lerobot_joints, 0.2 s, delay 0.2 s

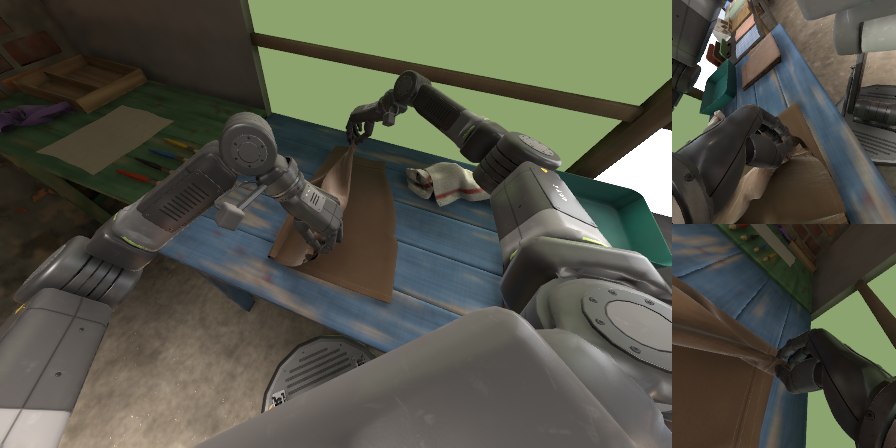R joints 75 45 -66 55 100 -55 -46, 657 -342 874, 11 2 -99, 73 68 10, 0, tips 20 47 120, 26 62 126, 3 60 125, -12 55 122, -28 56 109. L joints 71 8 -63 103 92 -90 -38, 314 -87 936, 4 5 -100, 61 79 7, 0, tips 21 -49 120, 23 -61 127, 4 -55 124, -13 -51 122, -27 -54 109. Torso joints 257. Base. Head -22 52. Camera 98 -30 1334, 51 -23 -83, -37 -93 3
{"right_j1.pos": 75.2, "right_j2.pos": 45.2, "right_j3.pos": -66.0, "right_j4.pos": 54.6, "right_j5.pos": 99.5, "right_j6.pos": -55.5, "right_j7.pos": -45.6, "right_grip.pos": 0, "right_thumb_x.pos": 20.1, "right_thumb_y.pos": 47.4, "right_thumb_z.pos": 120.4, "right_index_x.pos": 26.2, "right_index_y.pos": 62.2, "right_index_z.pos": 125.9, "right_middle_x.pos": 3.0, "right_middle_y.pos": 59.9, "right_middle_z.pos": 125.2, "right_ring_x.pos": -12.4, "right_ring_y.pos": 54.8, "right_ring_z.pos": 121.7, "right_little_x.pos": -27.5, "right_little_y.pos": 56.3, "right_little_z.pos": 109.2, "left_j1.pos": 70.5, "left_j2.pos": 7.7, "left_j3.pos": -63.4, "left_j4.pos": 102.7, "left_j5.pos": 91.5, "left_j6.pos": -90.5, "left_j7.pos": -37.8, "left_grip.pos": 0, "left_thumb_x.pos": 20.7, "left_thumb_y.pos": -49.0, "left_thumb_z.pos": 120.1, "left_index_x.pos": 23.0, "left_index_y.pos": -61.4, "left_index_z.pos": 126.6, "left_middle_x.pos": 4.3, "left_middle_y.pos": -55.2, "left_middle_z.pos": 124.4, "left_ring_x.pos": -12.7, "left_ring_y.pos": -51.4, "left_ring_z.pos": 121.9, "left_little_x.pos": -27.2, "left_little_y.pos": -53.8, "left_little_z.pos": 109.2, "t1.pos": 256.7, "forward.pos": 0.0, "left.pos": 0.0, "turn_left.pos": 0.0, "pan.pos": -21.9, "tilt.pos": 52.0}

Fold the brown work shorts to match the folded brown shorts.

{"right_j1.pos": 71.4, "right_j2.pos": 45.9, "right_j3.pos": -61.3, "right_j4.pos": 52.3, "right_j5.pos": 106.2, "right_j6.pos": -55.5, "right_j7.pos": -53.0, "right_grip.pos": 0, "right_thumb_x.pos": 20.9, "right_thumb_y.pos": 75.2, "right_thumb_z.pos": 103.4, "right_index_x.pos": 19.8, "right_index_y.pos": 38.8, "right_index_z.pos": 116.0, "right_middle_x.pos": 4.1, "right_middle_y.pos": 49.5, "right_middle_z.pos": 120.1, "right_ring_x.pos": -12.4, "right_ring_y.pos": 54.7, "right_ring_z.pos": 121.7, "right_little_x.pos": -27.4, "right_little_y.pos": 56.7, "right_little_z.pos": 109.3, "left_j1.pos": 71.2, "left_j2.pos": 1.9, "left_j3.pos": -68.8, "left_j4.pos": 102.8, "left_j5.pos": 85.9, "left_j6.pos": -89.6, "left_j7.pos": -33.5, "left_grip.pos": 0, "left_thumb_x.pos": 20.3, "left_thumb_y.pos": -76.1, "left_thumb_z.pos": 103.0, "left_index_x.pos": 19.6, "left_index_y.pos": -35.4, "left_index_z.pos": 114.9, "left_middle_x.pos": 4.8, "left_middle_y.pos": -45.4, "left_middle_z.pos": 119.4, "left_ring_x.pos": -12.7, "left_ring_y.pos": -51.8, "left_ring_z.pos": 121.7, "left_little_x.pos": -27.2, "left_little_y.pos": -53.7, "left_little_z.pos": 109.2, "t1.pos": 256.7, "forward.pos": 0.0, "left.pos": 0.0, "turn_left.pos": 0.0, "pan.pos": -21.9, "tilt.pos": 52.0}
